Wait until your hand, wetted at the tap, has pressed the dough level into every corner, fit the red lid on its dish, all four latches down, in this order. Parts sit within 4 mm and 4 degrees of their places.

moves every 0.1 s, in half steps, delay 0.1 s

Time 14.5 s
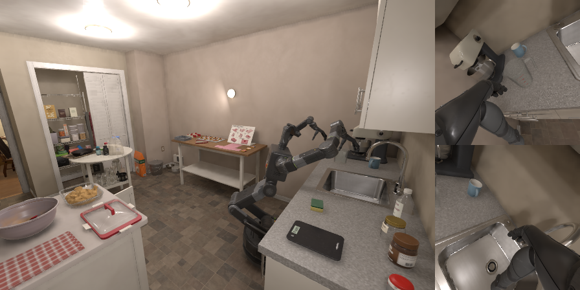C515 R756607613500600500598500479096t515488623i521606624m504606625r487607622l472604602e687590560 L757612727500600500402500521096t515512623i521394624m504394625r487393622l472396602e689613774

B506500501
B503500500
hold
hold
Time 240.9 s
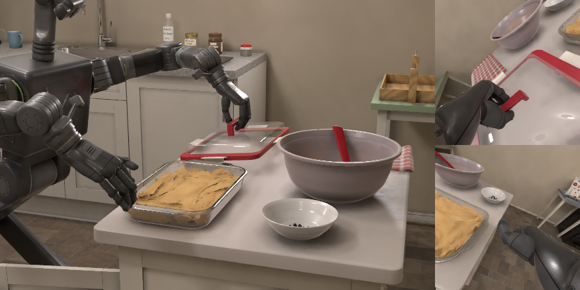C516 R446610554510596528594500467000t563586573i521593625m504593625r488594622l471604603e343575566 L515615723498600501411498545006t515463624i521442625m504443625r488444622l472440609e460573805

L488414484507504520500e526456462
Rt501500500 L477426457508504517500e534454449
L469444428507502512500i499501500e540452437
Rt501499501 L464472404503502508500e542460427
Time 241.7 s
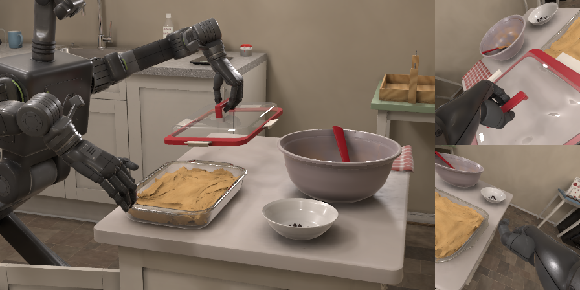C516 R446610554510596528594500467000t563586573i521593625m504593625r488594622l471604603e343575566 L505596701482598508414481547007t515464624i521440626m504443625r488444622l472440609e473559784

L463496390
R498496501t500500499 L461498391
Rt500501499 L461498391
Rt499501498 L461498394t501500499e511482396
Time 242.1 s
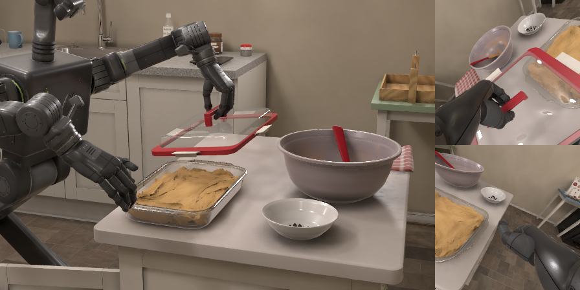C516 R446610554510596528594500467000t563586574i521593625m504593625r488594622l471604602e343575566 L498596679482598508414480548008t515464624i521440626m504443625r488444622l472440609e478554766

L463498392e504482394
L463496392e495480392
Rt501500499 L463496392t500499500
Rt501500500 L461498394499502498500
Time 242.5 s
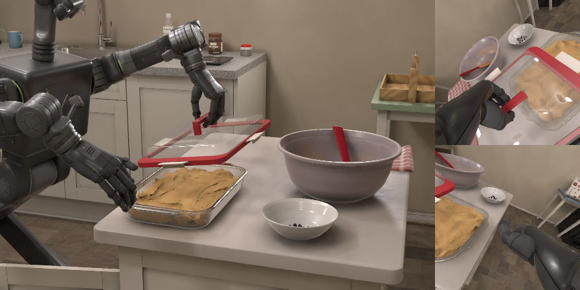C516 R446610554510596528594500467000t562587572i521593625m504593625r488594622l470604603e343576566 L491596658482598508414480548008t515465624i521440626m504443625r488444622l472440609e479550746

L462500395
Rt500500501 L464498394e472500388
Rt500499501 L467498394e464500394
Rt499499502 L474504407e463504402
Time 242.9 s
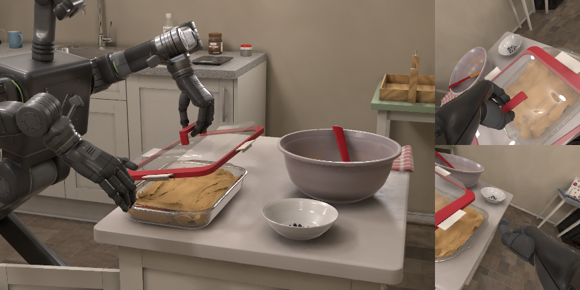C516 R446610554510596528594500467000t563587572i521593625m504593625r488594622l470604603e343575567 L484597636483598509415481548008t515465624i521440626m504443625r488444622l472440609e475550724

L483510422
Rt500500501 L494516436
L503520448
Rt500500499 L503514468
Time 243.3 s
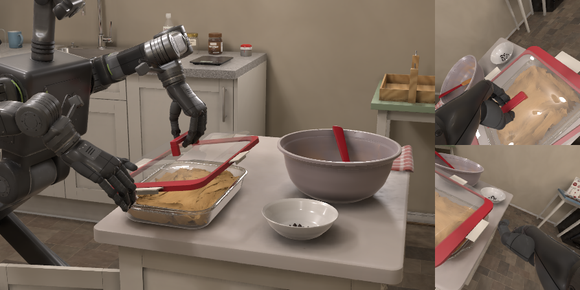C516 R446610554510596528594500467000t562586574i521593625m504593625r488594622l471604603e343575567 L480599620483598509415481548008t515465624i521440626m504443625r488444622l472440609e469551708

Rt500500499
hold
Rt500500499
hold
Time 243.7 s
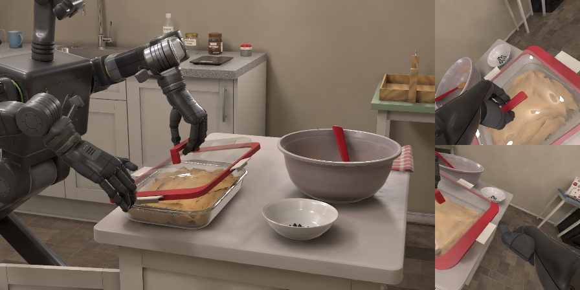C516 R446610554510596528594500467000t562586573i521593625m504593625r488594622l471604603e343575567 L480601615483598508415481548008t515465624i521440626m504443625r488444622l472440609e467554704

Rt501501500
L500498503
hold
hold
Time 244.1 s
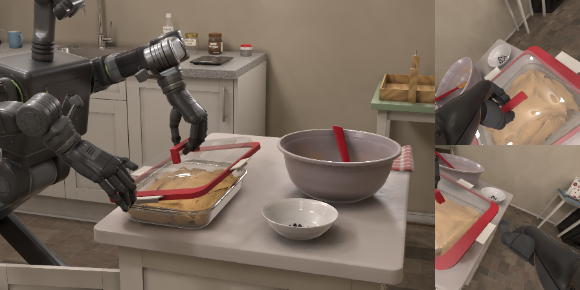C516 R446610554510596528594500467000t563587573i521593625m504593625r488594622l470603603e343575567 L480601615483598508415481548008t515465624i521440626m504443625r488444622l472440609e467554704

Rt499500500
hold
L500496503
hold
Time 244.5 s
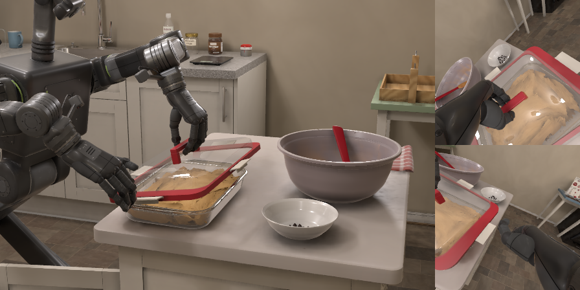C516 R446610554510596528594500467000t563587573i521593625m504593625r488594622l471604602e343575567 L480602615483598508415481548008t515465624i521440626m504443625r488444622l472440609e467554704

L498502504501496504500
L495512506503488513500
L493520508504484515500
L496520505
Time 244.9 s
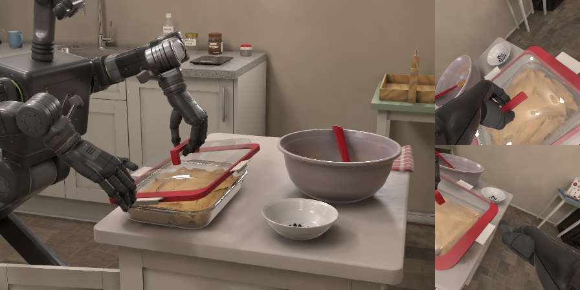C516 R446610554510596528594500467000t563587573i521593625m504593625r488594622l470603603e343575567 L480603615479597508414478546008t515465624i521440626m504443625r488444622l472440609e467555703

Rt499499500 L501518504
L504514502
Rt501499500 L505514504
L506512501e504524495
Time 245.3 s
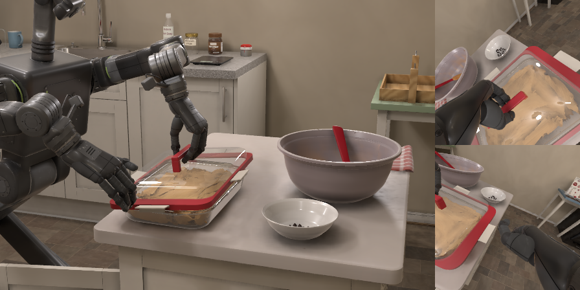C516 R446610554510596528594500467000t562587573i521593625m504593625r488594622l471604603e343575567 L480607616475596508413474541008t515465624i521440626m504443625r488444622l472440609e468557702

L507512502e505528494
L506512501e504530492
L504508502
hold
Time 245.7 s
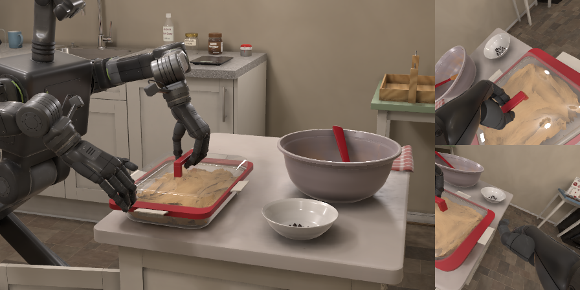C516 R446610554510596528594500467000t563586573i521593625m504593625r488594622l471604603e343575567 L481610615475596508413474541008t515465624i521440626m504443625r488444622l472440609e469562702

L500498503500500500500
Rt500501500
Rt499501499
L498500504t500499500i500500499m500499500l500499500
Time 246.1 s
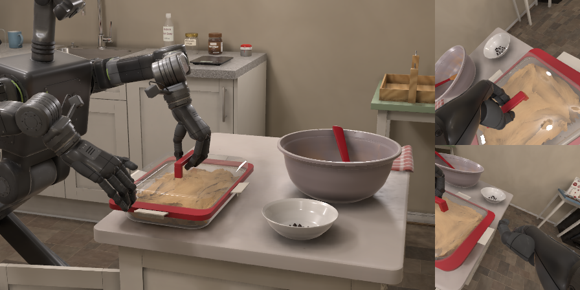C516 R446610554510596528594500467000t563586573i521593625m504593625r488594622l471604602e343575567 L481611615475596508413474541008t515465624i521441626m504443625r488444622l472440609e469563702

Lt500502500i500497500m500496501r500496500l500496500
Lt500508500i500492500m500490500r500491500l500491500
Rt501500500 Lt500512500i500489500m500488500r500486500l500488500
Rl500501500 Lt500511500i500491500m500490500r500491500l500490500
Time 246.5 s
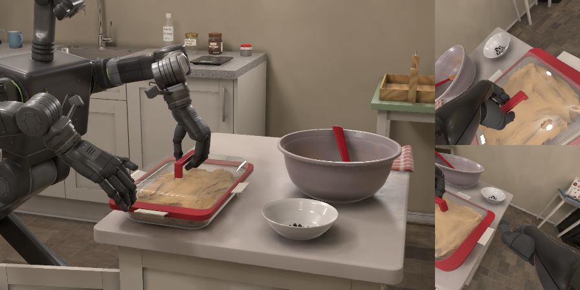C516 R446610554510596528594500467000t562587572i521593625m504593625r488594622l470603603e343575566 L481611616475596508413474541013t515467624i521438625m504439625r488441622l472436609e469563702

Lr500492500
Rt500500501
Rt499499501
Rt499499501
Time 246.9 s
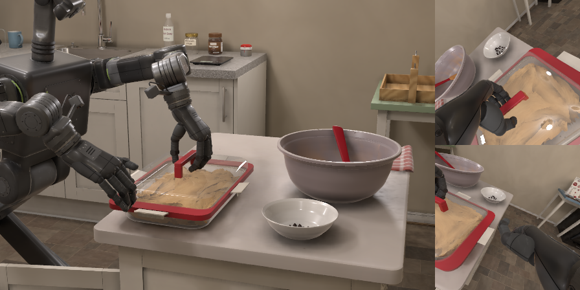C516 R446610554510596528594500467000t563587573i521593625m504593625r488594622l471603603e343575566 L481611616475596509413474541033t515477624i521429625m504429625r488429622l472426609e469563702

hold
hold
R504496515 L500454510497500500500t500505500i500494500m500495500r500495500l500495500
R509496528502500499500 L502416526496498498500t500511500i500489500m500489500r500489500l500489500
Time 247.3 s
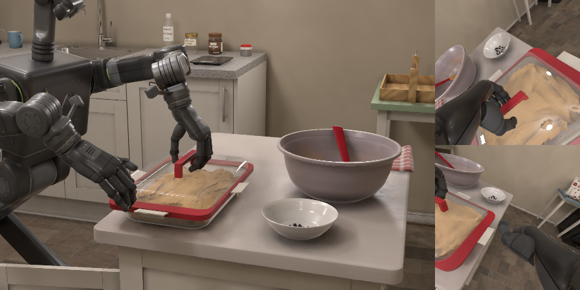C516 R446610554510596528594500467000t562586574i521593625m504593625r488594622l470604602e343575566 L481611616475596508413474541034t515478624i521429625m504429625r488428622l472426609e469563702

R512496539t500501499 L506416564491496495500t500516500i500484500m500485500r500486500l500485500
R511498540502500499500 L508456602488494491500t500518500i500483500m500483500r500484500l501487499e547468610
R511502537503500500500 L514490626485492491500t500518500i500483500m500482500r500483500l501489497
R511504534 L513502631484492489500t500518499i500486500m500482500r500482500l500487494
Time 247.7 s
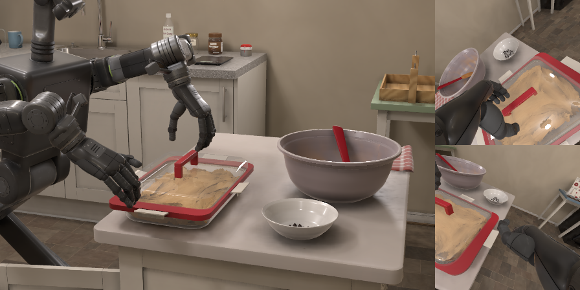C516 R448610559511595529594500467000t562587573i521593625m504593625r488594622l470604602e343575566 L482599625478598503411479541064t515493625i521413626m504414626r488414622l472410609e474556714

R510506530502500499500t501500500 L510508628484492489500t500514498i500490499m500486499r500485499l499489495
R508510527502500499500 L509510627484492489500i500492498l499490495
R505512526 L510512628485494491500e509514639
R506514524t500500501 L511518625485494491500m500499500r500499500
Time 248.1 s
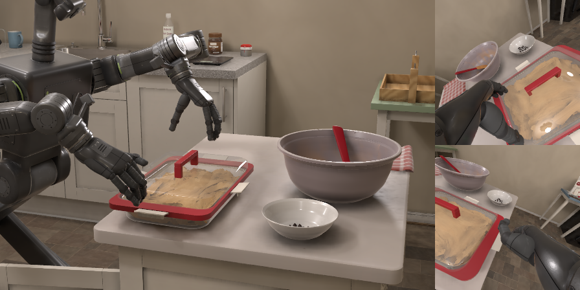C516 R450611565511595530594500467000t563587573i521593625m504593625r488594622l470604603e344576566 L485600649486599491408490537096t515511623i521398625m504395625r487394621l472398604e481557742

R505518516 L511534613488494491500i500499500
R502526509t499499501 L508556589490494493500
R500528503 L506578554
R498530501 L501588524
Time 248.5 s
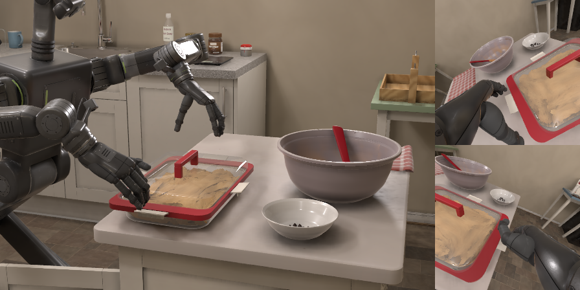C516 R451615568511595531594500467000t563587574i521593625m504593625r488594622l471604602e345576566 L488607670493598482406499534096t515512623i521394624m504394625r487393621l472395602e481563766

R498536501t500500499 L498580504500500500500e506538505
R498542501 L498562501e505526496
R500542503 L498546501e504520495
R499542506t499501499 L498542501e504520495
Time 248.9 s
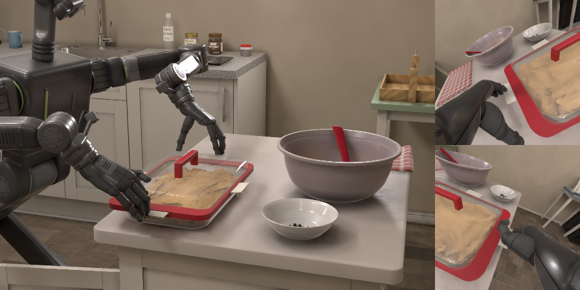C516 R451623568511595531594500467000t562586573i521593625m504593625r488594622l470604602e344579566 L488622673493598480406500534096t515512623i521394624m504394625r487393621l472395602e481571769

R503530510i499499500 L496530495
R504514515t501500500e507496500 L495514491
R505498516 L495500486
R502496516i501500500 L493498488
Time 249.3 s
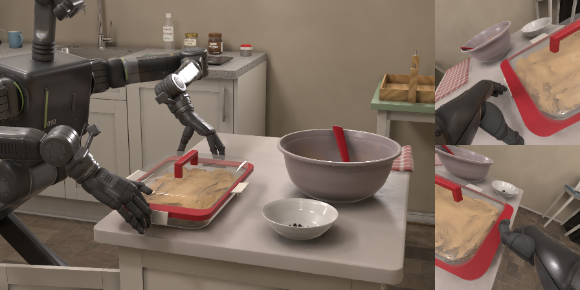C516 R452629569511595531594500467000t562587572i520593625m504593625r488594622l470604602e345580566 L488628672493598481406500533096t515512623i521394624m504394625r487393621l472395602e482574768

hold
R501496504t500500501
R497490492502500499500i502501500 L501492512
R494486482 L506488521i502500500
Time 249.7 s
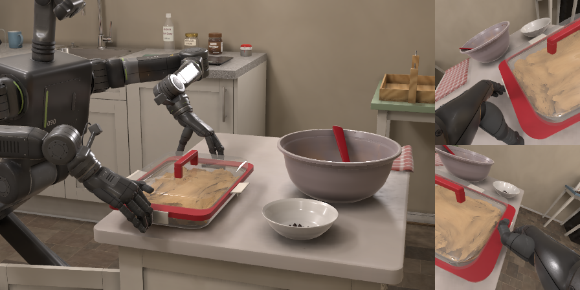C516 R452629571511595531594500466000t563586573i520593625m504593625r488594622l470604602e345579566 L487628670493598481406500533096t515512623i520394624m504394625r487393621l472395602e482574766

R492488483i502502500 L506488521
R495492494i500501500
Rt500500499i499500500 L501496504
Rt499500499i499499500
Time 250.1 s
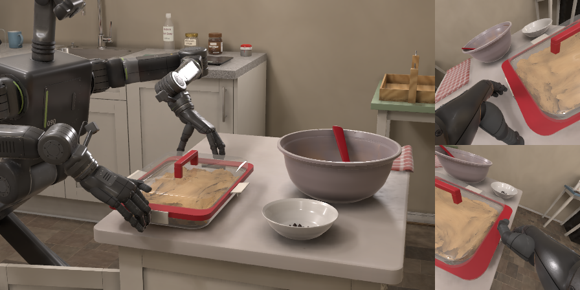C516 R451627568511594531594500466000t563586574i522594625m504593625r488594622l470604602e344579566 L488627673493598481406500533096t515512623i522394624m504394625r487393621l472395602e482573769

Rt499500499i499499500
Rt499500499
Rt501501499
hold
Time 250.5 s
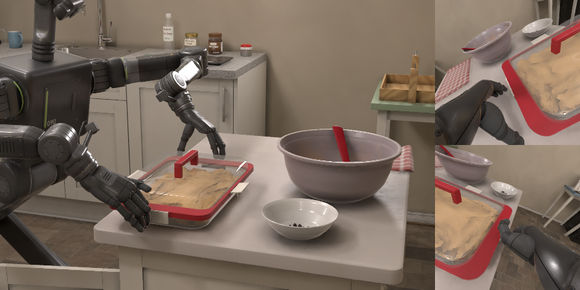C516 R451627568511594531594500466000t562587573i521594625m504593625r488594622l470604602e344579566 L488626673493598481406500533096t515512623i522394624m504394625r487393621l472395602e482573769

hold
Rt500500501
Rt500499501
Rt499499502
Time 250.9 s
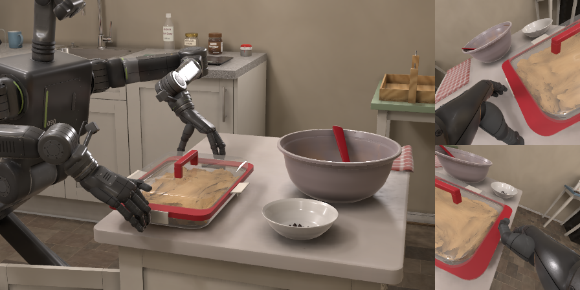C516 R451627568511594531594500466000t563587572i521594625m504593625r488594622l470604602e344579566 L488626673493598481406500533096t515512623i522394624m504394625r487393621l472395602e482573769

hold
hold
hold
hold
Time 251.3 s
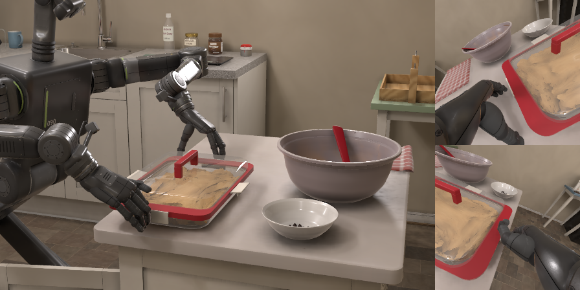C516 R451627568511594531594500466000t562586574i521594625m504593625r488594622l470604602e344579566 L488626673493598481406500533096t515512623i522394624m504394625r487393621l472395602e482573769

Rt500500499
hold
hold
Rt499500499
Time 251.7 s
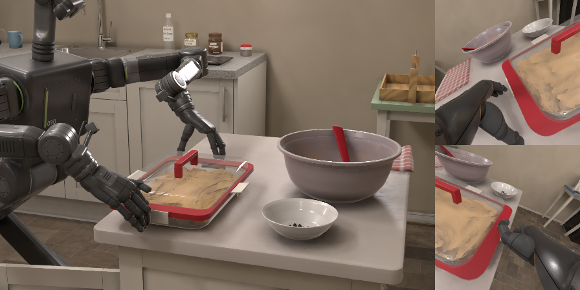C516 R451627568511594531594500466000t562586574i521594625m504593625r488594622l470604602e344579566 L488626673493598481406500533096t515512623i522394624m504394625r487393621l472395602e482573769

hold
Rt501500500
hold
hold
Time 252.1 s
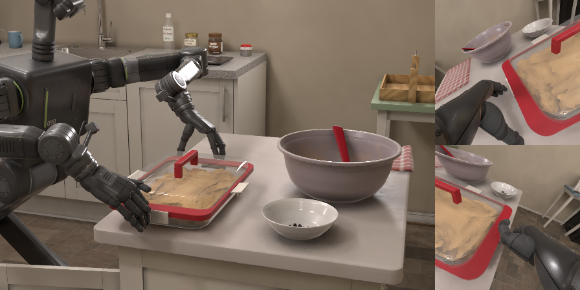C516 R451627568511594531594500466000t562586573i521594625m504593625r488594622l470604602e344579566 L488626673493598481406500533096t515512623i522394624m504394625r487393621l472395602e482573769

hold
hold
hold
hold
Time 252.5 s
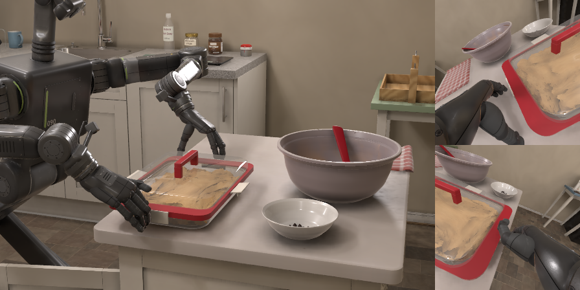C516 R451627568511594531594500466000t563586573i521594625m504593625r488594622l471604602e344579566 L488626673493598481406500533096t515512623i522394624m504394625r487393621l472395602e482573769

hold
hold
Rt500501499
Rt499501499
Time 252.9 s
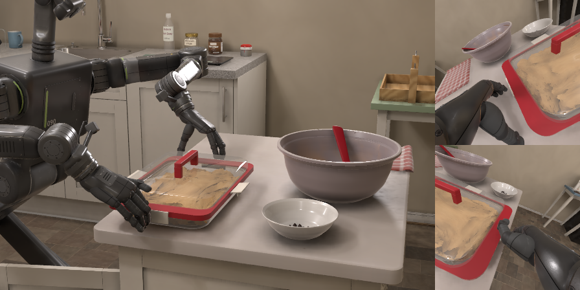C516 R451627568511594531594500466000t563586573i521594625m504593625r488594622l470604602e344579566 L488626673493598481406500533096t515512623i522394624m504394625r487393621l472395602e482573769

hold
hold
Rt501500500
hold
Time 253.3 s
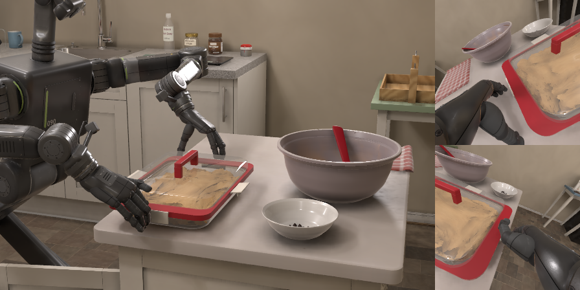C516 R451627568511594531594500466000t562588572i521594625m504593625r488594622l470604602e344579566 L488626673493598481406500533096t515512623i522394624m504394625r487393621l472395602e482573769

hold
Rt500499501
Rt499499502
hold
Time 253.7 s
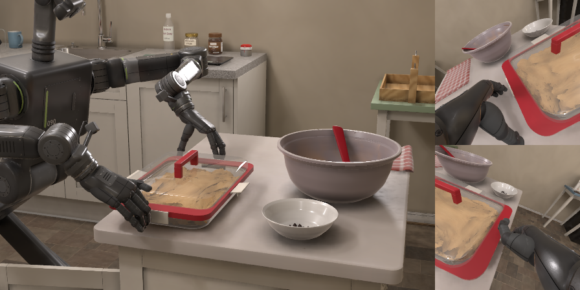C516 R451627568511594531594500466000t563587572i521594625m504593625r488594622l470604602e344579566 L488626673493598481406500533096t515512623i522394624m504394625r487393621l472395602e482573769

hold
hold
Rt500500499
hold
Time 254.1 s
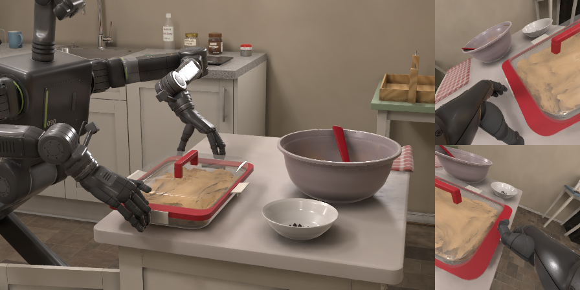C516 R451627568511594531594500466000t562586574i521594625m504593625r488594622l470604602e344579566 L488626673493598481406500533096t515512623i522394624m504394625r487393621l472395602e482573769

hold
Rt500500499
Rt499500499
hold
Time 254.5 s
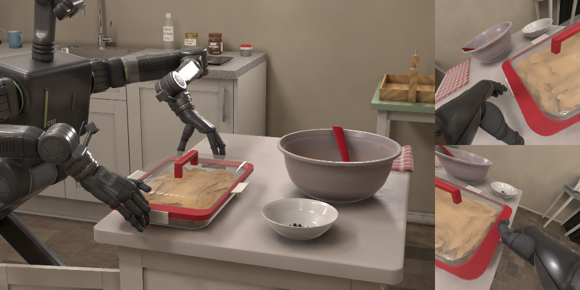C516 R451627568511594531594500466000t562586573i521594625m504593625r488594622l470604602e344579566 L488626673493598481406500533096t515512623i522394624m504394625r487393621l472395602e482573769

Rt501500500
hold
hold
hold
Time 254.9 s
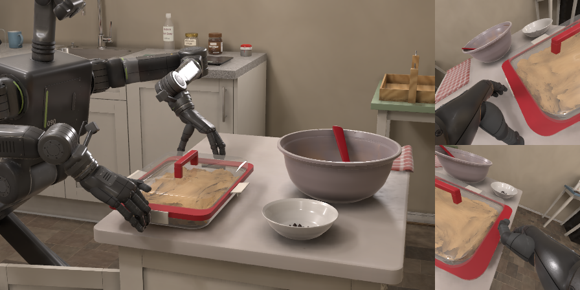C516 R451627568511594531594500466000t563586573i521594625m504593625r488594622l470604602e344579566 L488626673493598481406500533096t515512623i522394624m504394625r487393621l472395602e482573769

Rt500500501
hold
hold
hold
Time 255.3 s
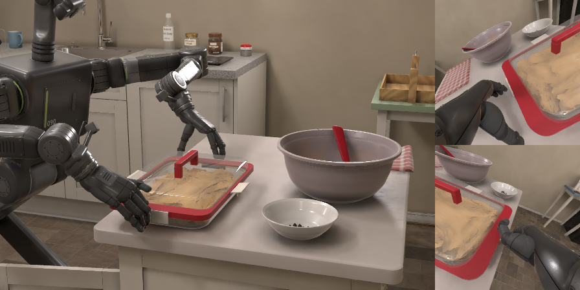C516 R451627568511594531594500466000t563586574i521594625m504593625r488594622l471604602e344579566 L488626673493598481406500533096t515512623i522394624m504394625r487393621l472395602e482573769

Rt500500499
Rt500501499
Rt499501499
Rt499501499
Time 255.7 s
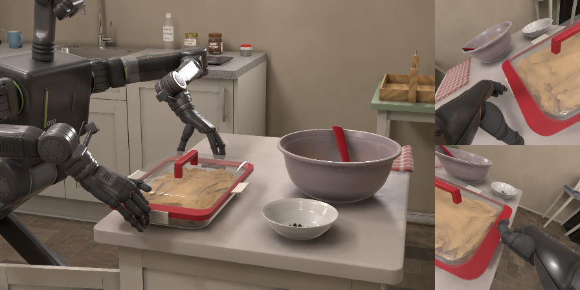C516 R451627568511594531594500466000t563586573i521594625m504593625r488594622l470604602e344579566 L488626673493598481406500533096t515512623i522394624m504394625r487393621l472395602e482573769

hold
Rt501500499
Rt501500500
hold
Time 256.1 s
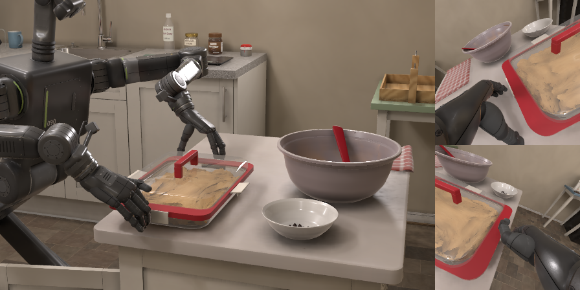C516 R451627568511594531594500466000t562587572i521594625m504593625r488594622l470604602e344579566 L488626673493598481406500533096t515512623i522394624m504394625r487393621l472395602e482573769

Rt500499501
Rt500499502
Rt499499502
hold
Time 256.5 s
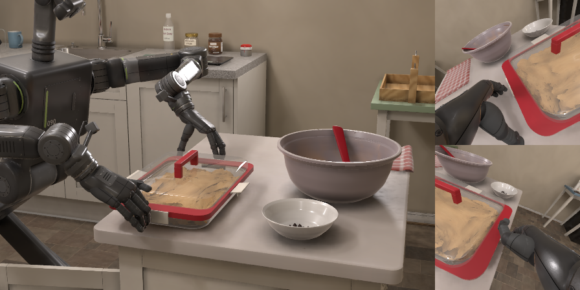C516 R451627568511594531594500466000t563587573i521594625m504593625r488594622l470604602e344579566 L488626673493598481406500533096t515512623i522394624m504394625r487393621l472395602e482573769

hold
hold
Rt500500499
hold
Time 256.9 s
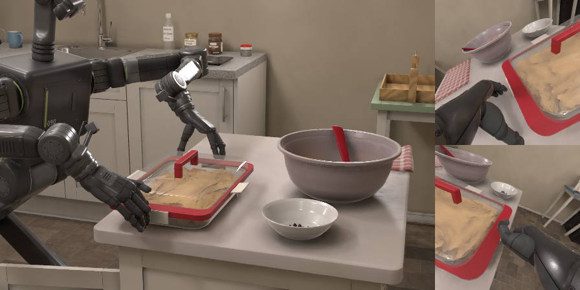C516 R451627568511594531594500466000t562586574i521594625m504593625r488594622l470604602e344579566 L488626673493598481406500533096t515512623i522394624m504394625r487393621l472395602e482573769

hold
Rt500501499
hold
Rt501500500
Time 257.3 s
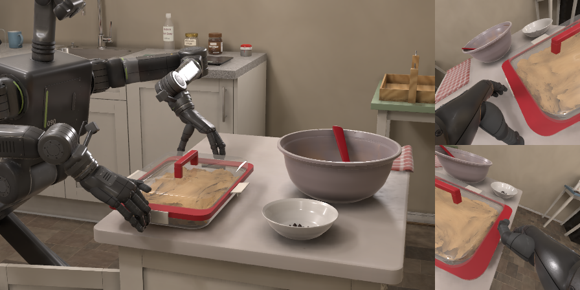C516 R451627568511594531594500466000t562586573i521594625m504593625r488594622l470604602e344579566 L488626673493598481406500533096t515512623i522394624m504394625r487393621l472395602e482573769

Rt501500500
hold
hold
hold
